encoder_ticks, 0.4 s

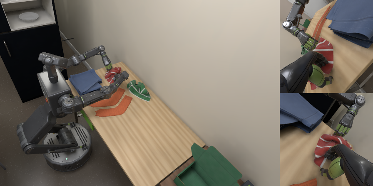R joints 85 1 -87 31 119 -68 -65, 611 39 839, 0 2 -100, 3 100 2, 39, tips 15 20 124, 21 74 125, 4 74 125, -12 75 122, -28 77 109. L joints 71 27 -35 39 82 -95 -100, 625 269 851, 25 -4 -97, 17 99 0, 44, tips 15 -17 124, 21 -76 126, 4 -76 125, -12 -77 122, -28 -79 109. Torso joints 317. Base. Camera -173 -1160 2217, 48 51 -72, 81 -57 14
3017,2055,1061,2402,3402,1271,1306,39,15,20,124,21,74,125,4,74,125,-12,75,122,-28,77,109,2860,2356,1649,2494,2979,964,908,44,15,-17,124,21,-76,126,4,-76,125,-12,-77,122,-28,-79,109,317,0,0,2048

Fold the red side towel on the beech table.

3016,2060,1060,2412,3401,1275,1311,39,15,21,124,21,73,125,4,74,125,-12,75,122,-28,77,109,2858,2357,1649,2496,2979,964,908,37,15,-21,124,21,-71,126,4,-71,125,-12,-72,122,-28,-73,109,317,0,0,2048
